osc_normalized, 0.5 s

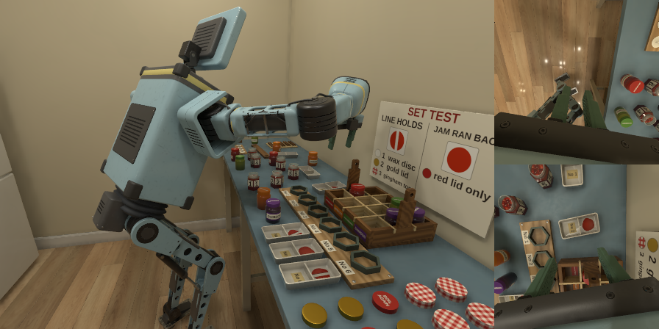R 473 -470 215, 8 18 -98, 93 -38 0, 68. L 329 312 224, -1 0 -100, 75 -66 -1, 22. Base. Camera -410 -960 460, 62 72 -32, 76 -65 -1

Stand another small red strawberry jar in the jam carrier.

[0.174, 0.724, -0.001, -0.074, 0.027, 0.268, -0.24, 0.000, 0.000, 0.000, 0.000, 0.000, 0.000, 0.60, 0.000, 0.000, 0.000]
